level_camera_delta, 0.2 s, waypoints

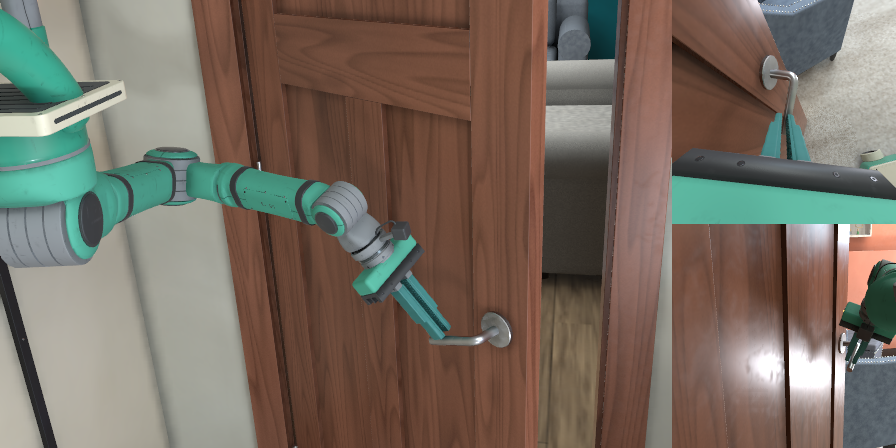R 122 682 1141, 56 82 -11, -62 34 -71, 9. Camera 1602, -3 38 92, 100 8 0

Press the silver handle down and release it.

R509529488501500500501
